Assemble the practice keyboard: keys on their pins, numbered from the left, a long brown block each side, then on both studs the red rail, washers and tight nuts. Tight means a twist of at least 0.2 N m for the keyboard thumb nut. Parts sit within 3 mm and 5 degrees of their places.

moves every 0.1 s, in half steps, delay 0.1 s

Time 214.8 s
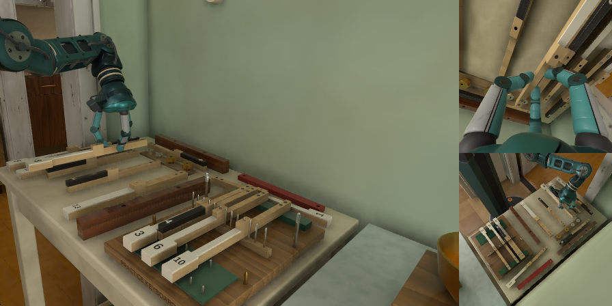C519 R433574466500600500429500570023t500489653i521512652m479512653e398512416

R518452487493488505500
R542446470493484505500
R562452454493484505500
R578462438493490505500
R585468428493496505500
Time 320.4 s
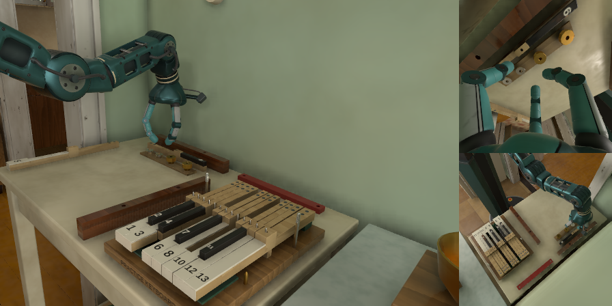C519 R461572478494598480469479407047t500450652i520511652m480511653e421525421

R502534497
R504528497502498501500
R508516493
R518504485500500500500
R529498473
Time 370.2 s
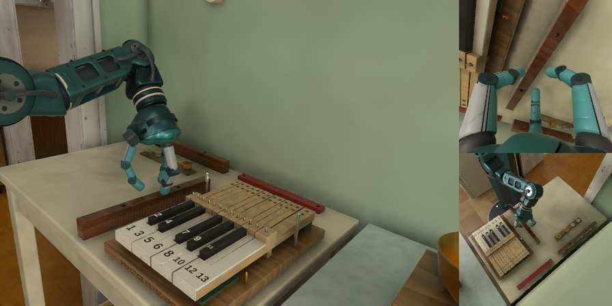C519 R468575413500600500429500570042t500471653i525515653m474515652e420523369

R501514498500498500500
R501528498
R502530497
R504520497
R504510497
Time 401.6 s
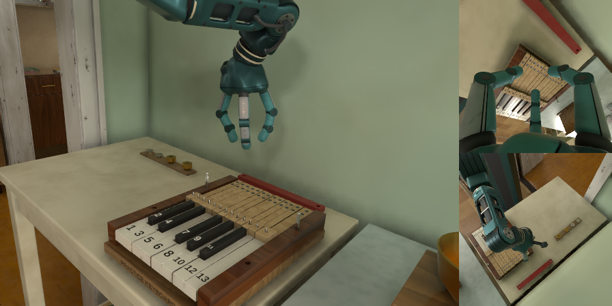C519 R514549421510599496570490430050t500467653i529517653m471516652e465481376

R520482509504582509500
R522482510504582509500
R522482510504582509500
R523480513505582507500
R526478515504582505500
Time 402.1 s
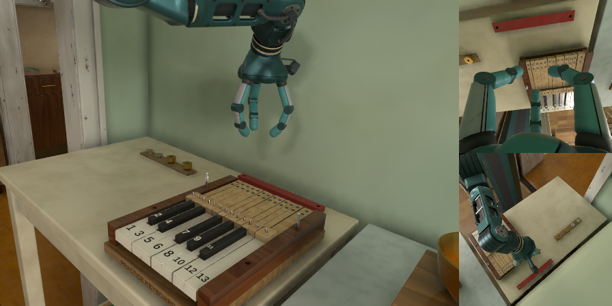C519 R519545423499600496509496400050t500467653i529517653m471516652e465483374

R527478517503580504500
R526478519503572499500
R527478522500564496500
R522480522498554495500
R519482520499544493500
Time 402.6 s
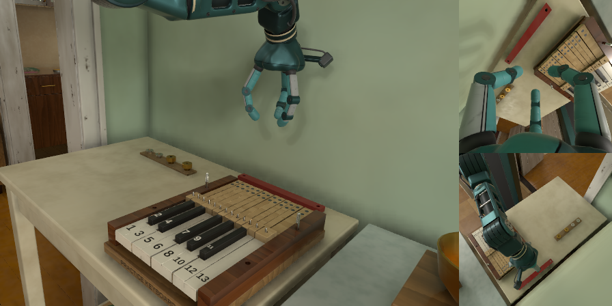C519 R527538429498600500440498420050t500467653i529517653m471516652e463482378

R512490511501526494500
hold
hold
hold
hold
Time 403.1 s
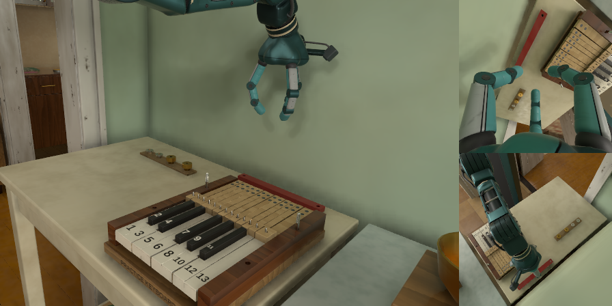C519 R528537430500600501431501427050t500467653i529517653m471516652e462482379

hold
R500506500
R500518500e500516500
R500530500e500532500
R500542500e500540500
R500550500e500540500
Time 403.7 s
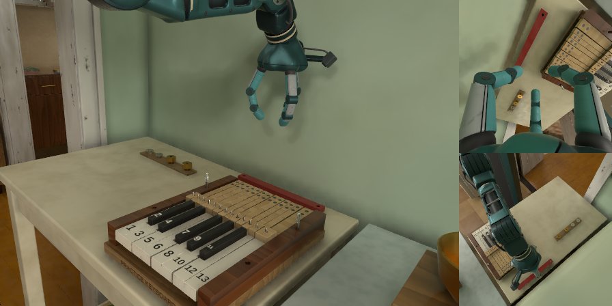C519 R528542430500600501432501427050t500467653i529517653m471516652e462487379

R500546500e500538500
R500540500e500538500
R500538500e500540500
R499540497e500540500
R501534498e500536500
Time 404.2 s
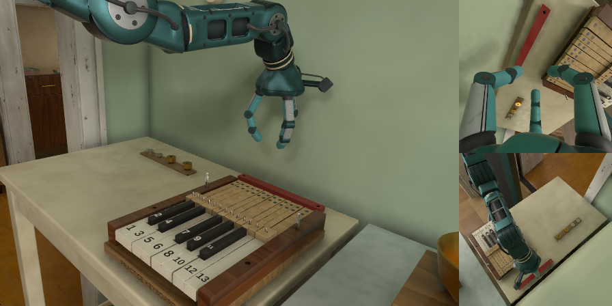C519 R528554430500600501432501427050t500467653i529517653m471516652e462498379

R500534500e500536500
R500534500e499536502
R500536500e500536500
R500536500e500536500
R500536500e500536500
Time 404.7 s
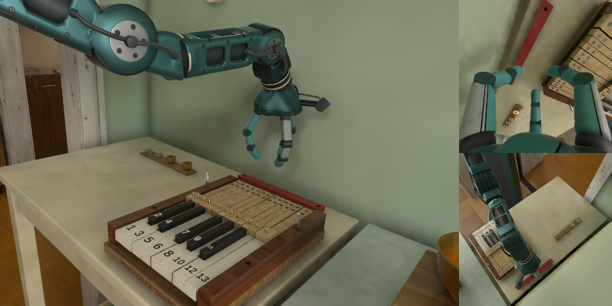C519 R528564430500600500432501427050t500467653i529517653m471516652e462508379

R500534500e500538500
R500536500e500540500
R500534500e500540500
R500526500e500536500
R500512500e500520500
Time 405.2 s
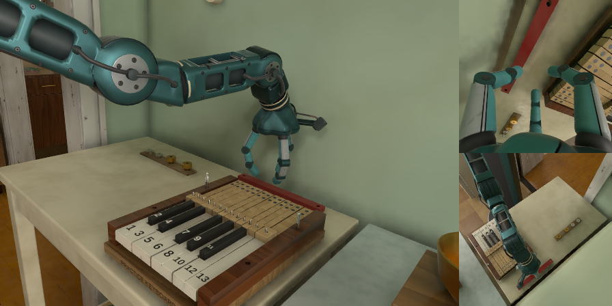C519 R528574430500600500432501427050t500467653i529517653m471516652e462518379

hold
hold
hold
hold
Rt500487500i495497501m505497501
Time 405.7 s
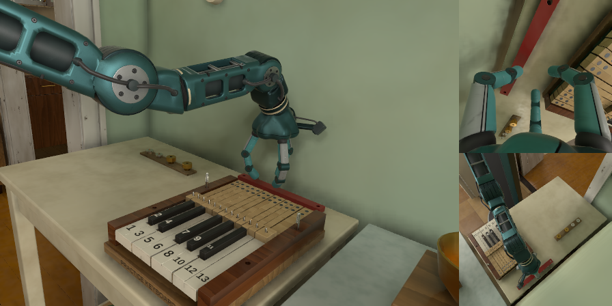C519 R528574430500600501432501427050t500467653i529517653m471516652e462519379

Rt500484501
Rt500484501i495497501m505497501
Rt500485500i493496500m506496500
Rt500488499i493496499m507496499
hold
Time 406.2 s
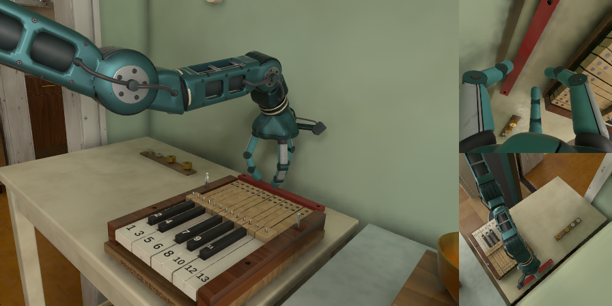C519 R528575430500600501432501427053t500446653i522513654m478513653e462519379

Ri496498499
hold
hold
R500516500
R500534500497500501500
R500542500
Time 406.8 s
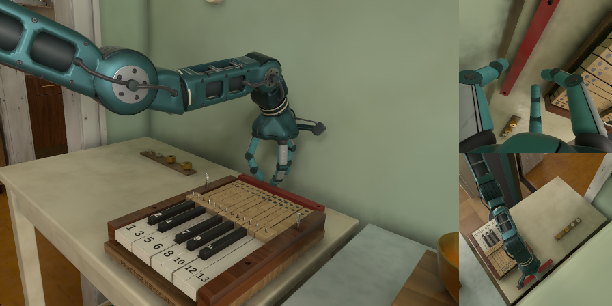C519 R528577430500600500432500427050t500440652i517510653m482510653e462518380

R502540501
R500532500
R500520500
R500510500
hold
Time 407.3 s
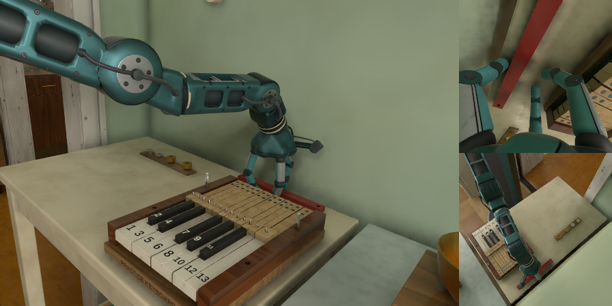C519 R528585431500600499432499427050t500440652i517510653m482510653e464515381

hold
Rt500513500
Rt500513501
Rt500511502
Rt500509502
Rt500510501i500500499
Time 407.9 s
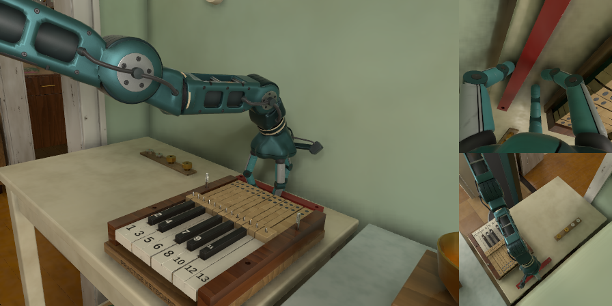C519 R529585431500600499432500427042t500452654i517510653m482510653e463515381

Rt500511501
R499502497t500512500
Rt500513499i500500501
Rt500515498i500500501
Rt500516496
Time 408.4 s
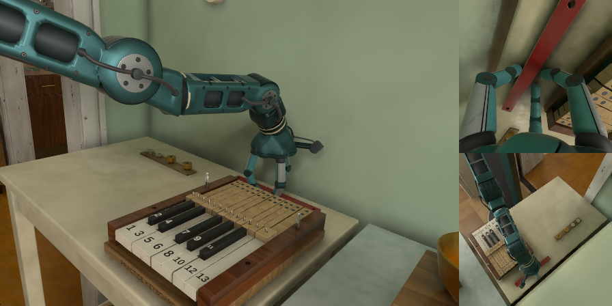C519 R529585431500600500432500427031t500468655i517510652m482510653e463515380

Rt500515496
Rt500516495m501499500
Ri499499499m502499500
R500492500t500516494m504498499
R500482500t500516494i498499498m505497499
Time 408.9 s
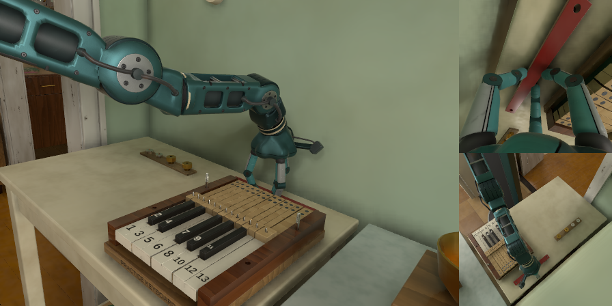C519 R529585430500600499432499427028t500475654i518510653m482511653e463516380

R502468501t500517493i497498498m506497498
R500458500i496498498m507496498
R500458500
R500466500
R500478500
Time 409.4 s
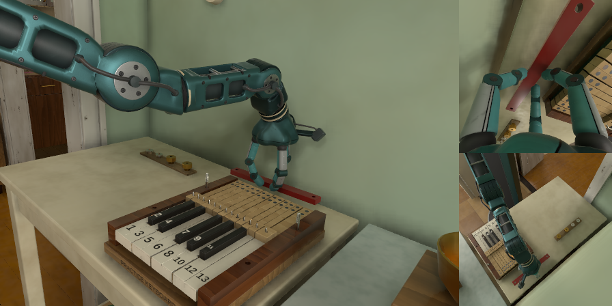C519 R529576430500600499432500427027t500475654i518510652m482510654e463518380

hold
hold
hold
hold
R498478495
R496458486503498499500
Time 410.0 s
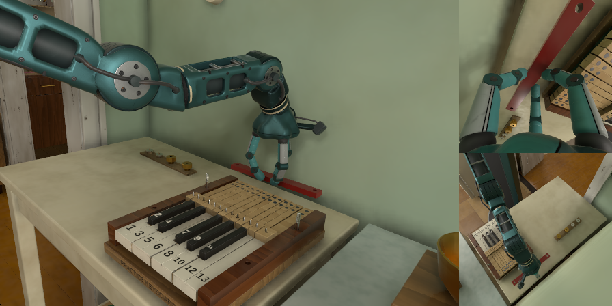C519 R529574430500600499432499427027t500475654i518510652m482510654e462518380

R490448469503496499500
R480446450502496501500
R470450431503496502500
R462460412503498504500
R457472405503500504500
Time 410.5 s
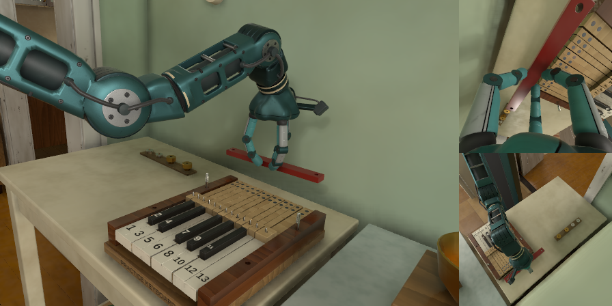C519 R524560418501600503434502425027t500475654i518510652m482510654e459531370

R456482407503502502500
R460494416502502501500
R465502428502502501500
R474518449503502499500
R485532469
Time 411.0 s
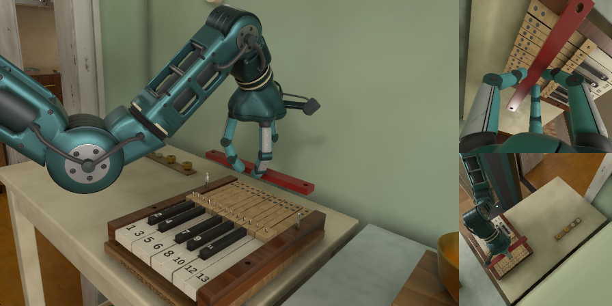C519 R513557395501600506432506426027t500475654i518510652m482510654e453544358

R492524486500500500500
hold
hold
hold
R501500498
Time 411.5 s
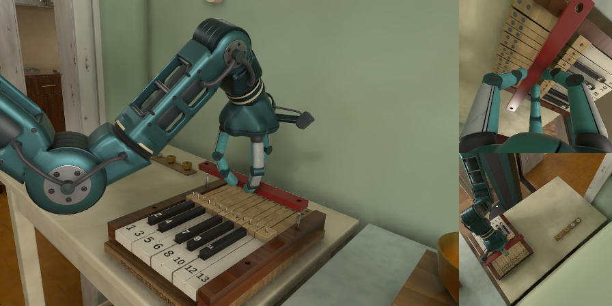C519 R511561393502600507432506427027t500475654i518510652m482510654e451546356

hold
hold
hold
R502504501
R503508499499500502500
R503510499
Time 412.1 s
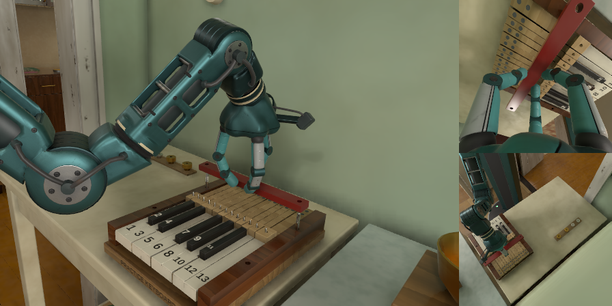C519 R512562393502600507432506427027t500475654i518510652m482510654e451546356

R503510499499500502500
R501512498
R501514498
R500510500
hold
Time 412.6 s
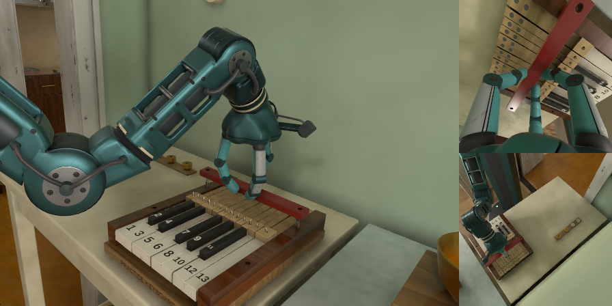C519 R512565392500600506432504426027t500475654i518510652m482510654e450547356

hold
R500508500
R498514499
R498518499499500502500
R500518500
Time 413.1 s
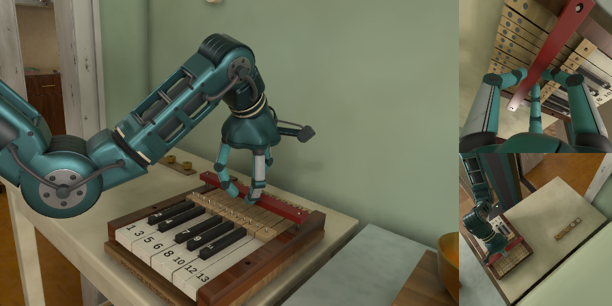C519 R512568392500600506432504427027t500475654i518510652m482510654e449548355

R502516501496500503500
R502512501493500505500
R502506501
hold
hold
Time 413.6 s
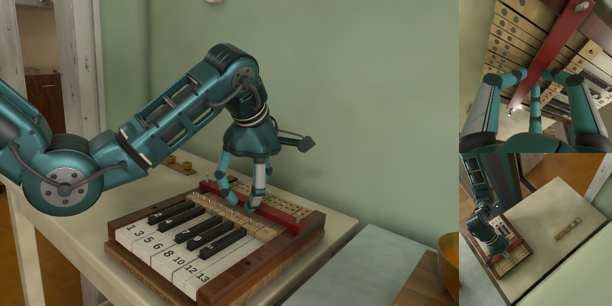C519 R512571393497600502432500426027t500475654i518510652m482510654e450547356

hold
Rt500493499i505503500m495503500
Rt500494498i505503499m495503499
hold
Rt500492499i505503500m494503500
Rt500492500i502501501m497502500
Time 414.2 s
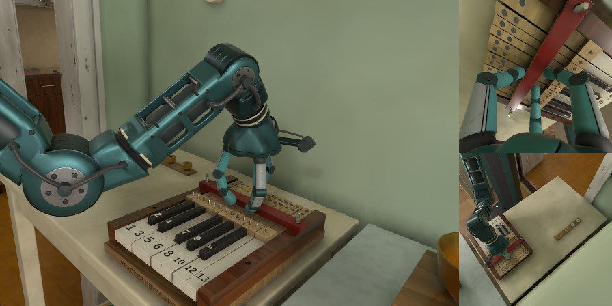C519 R512571393497600502432500426038t500469652i522513651m478513653e450547356

Rt500495501m499501500
Rt500500501
hold
hold
hold
R499474502t500504499i498499500m503498499
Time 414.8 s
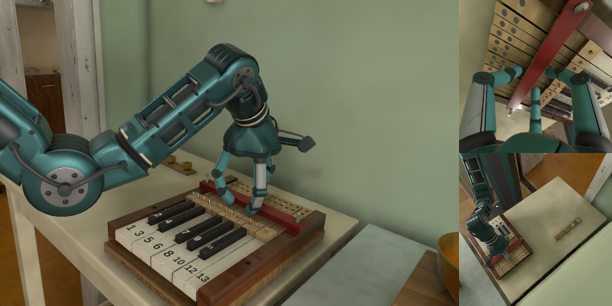C519 R512571393497600502432500426044t500465653i524514652m476514653e450547356

R496448507500496500500t500509499i497498500
R484438530497486501500t500502499i498499499
R469444556496474503500t500504499i494496498m507496498
R455460580495466504500t500503500i499500500m501500500
R445478595494462506500t500503501
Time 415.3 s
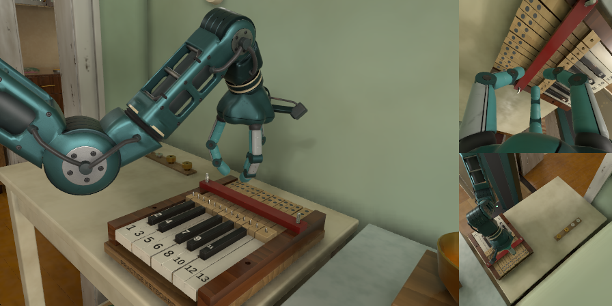C519 R506557404496600499446497416031t500471652i519511651m481511651e454540365

R442492601497464505500t500503501
R440498600499466506500t500499500i500500501m500500501
R441502598500466504500t500503498i495497498m505497498
R440504600501468503500t500502500i501500500m499500500
R440506600501470503500t500503500i498499499m502499499
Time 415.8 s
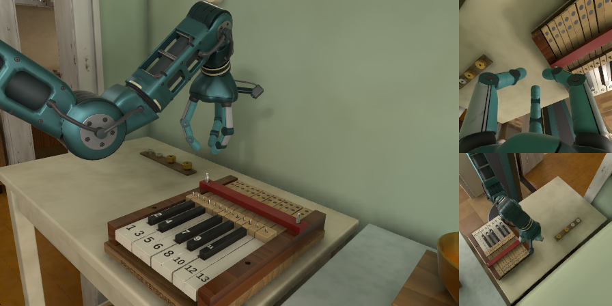C519 R492557428493600495474493404029t500474651i518511652m482511652e450536377

R439508599501472503500t500505499i495497498m505497498
R439508599502474501500t500501501i502501501m498501501
R439510599504476500500
R437512598505478498500t500498501
R438514596506480497500
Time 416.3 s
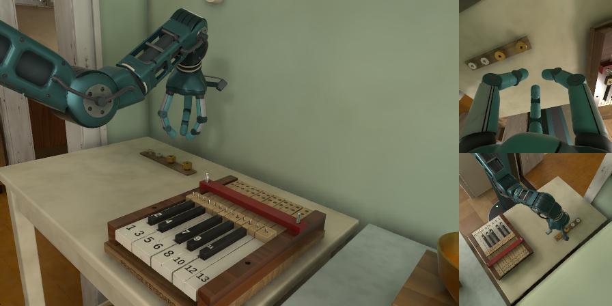C519 R473560458493600494501494400030t500476653i520512652m480511652e441527394

R439520594508484498500
R442526589509486496500
R448534577508488493500
R459542562508492493500
R476548539506496494500
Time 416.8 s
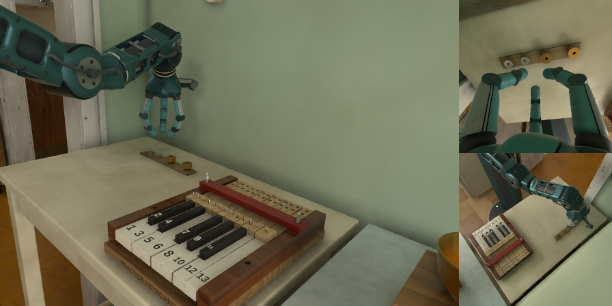C519 R459567479497600498513499401031t500476652i521512652m479512652e434520403

R489548519
R498530508
R501510503
hold
hold
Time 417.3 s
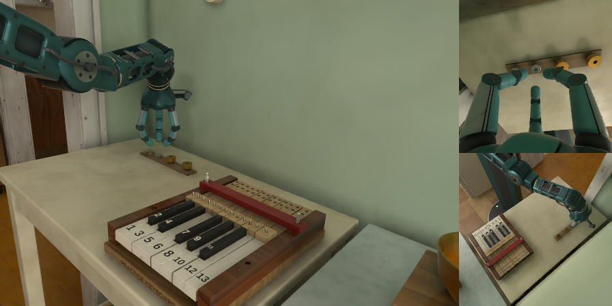C519 R456574483499600500514500401031t500476652i521512652m479512652e431518406

hold
R503516499501500498500
R504530500
R503536499
R502532501
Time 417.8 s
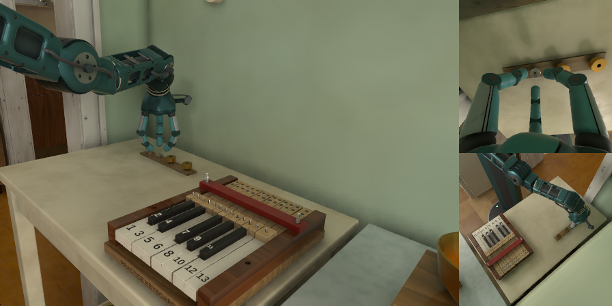C519 R457580483500600500514500401031t500476652i521512652m479512652e432518406

R500528500
R500518500
R500508500
R500502500
hold
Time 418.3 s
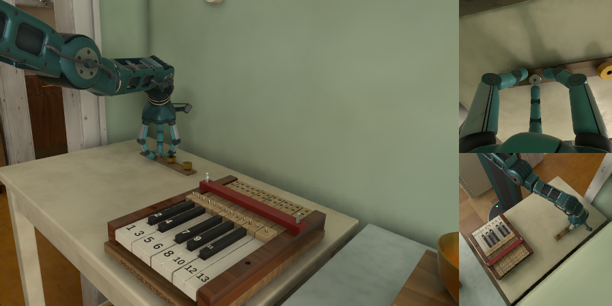C519 R457584483500600500514500401031t500476652i521512652m479512652e432516406

hold
Rt500505500i496498500m504498500
hold
Rt500505500i496498500m504498500
Rt500505500i496498500m504497500
Rt500505500i496498500m501500500
Rt500505500i496498500
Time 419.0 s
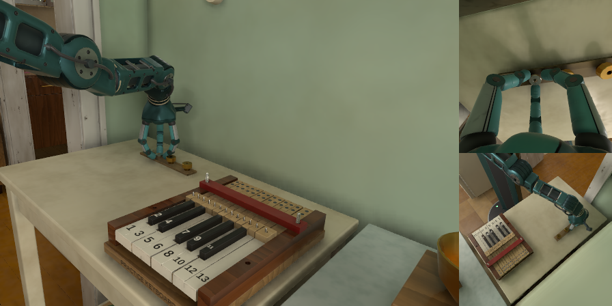C519 R457584483500600500514500401021t500482652i516509652m483510653e432516406

Rt500499500i496497500
Rt500502498i497498498m505497498
Rt500506497i493496496m509495496
Rt500509496i492495495m511493495
hold
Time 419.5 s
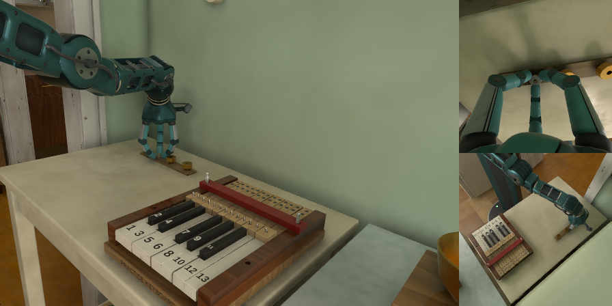C519 R457584483500600500514500401017t500483652i514508652m484509652e432516406

hold
R500490500m510494495
R500478500i492495496
R500470500m511493495
R500468500t500508497
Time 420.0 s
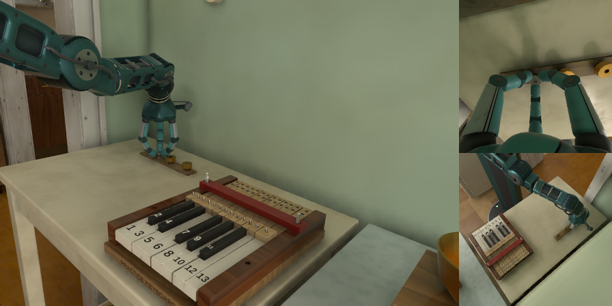C519 R457581483500600500514500401016t500485652i513508652m484509652e432518406

R500478500i491495495
Rm511493494
R499500497498500499500
hold
R500500500
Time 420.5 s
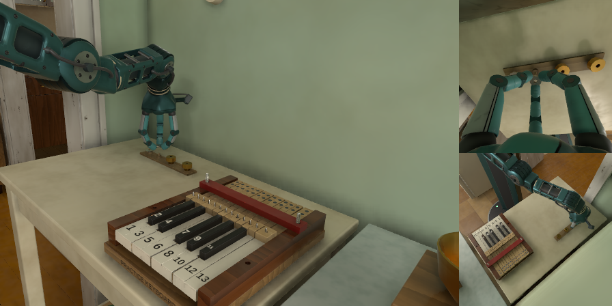C519 R457577483500600500514500401016t500485652i513507651m484509652e431518406

hold
hold
R506474490501500503500
R515448474
R529444448498504503500
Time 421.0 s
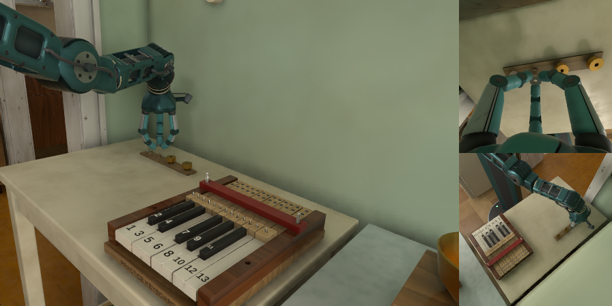C519 R458574482500600500514500401016t500485652i513507651m484509652e432520404

R543454423494508506500
R554462406494512506500
R558468395494514503500t500508496i492496496m511492494
R558472391495516502500i492496496m511492494
R558476391496520500500i492496496m511492494
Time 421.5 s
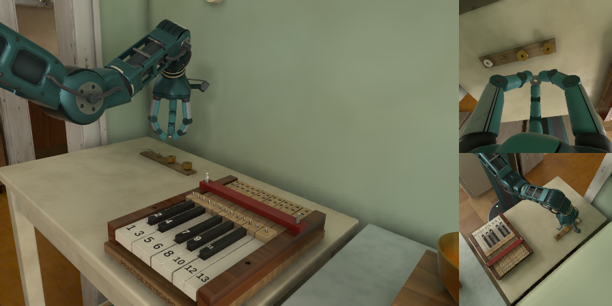C519 R471562459497600498504498400015t500485652i513508651m484509652e440532391

R558480391498522499500i491496496m511492494
R558482388499524497500i491496496m511492494
R558486388499528497500i491496496m511492494
R556490394499530497500i491496496m511492494
R550500402501530498500i491496496m511492494
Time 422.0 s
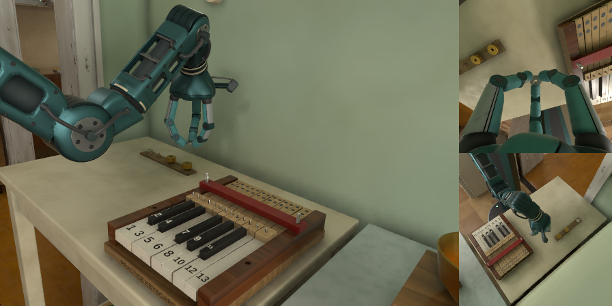C519 R486557429498600499481498402015t500485652i513508652m484509652e446540376

R542512416502528497500i491496496m511492494
R528530440501520498500m511492494
R517540466500514500500m511492494
R508528486m511492494
Rm511492494
